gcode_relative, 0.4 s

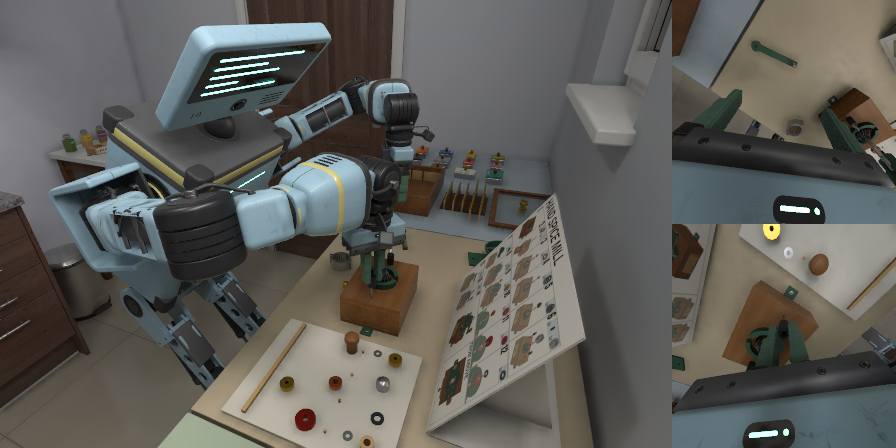R 510 -66 130, -1 1 -100, -70 -72 0, 14. L 463 259 182, 0 -1 -100, 50 -87 1, 110. Base. Camera 703 -646 577, -37 80 -48, 91 41 -3

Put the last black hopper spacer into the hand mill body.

T1 G91 G1 X-0.1 Y1.4 Z-4.2 A0.0 B0.0 C0.0 S0.0
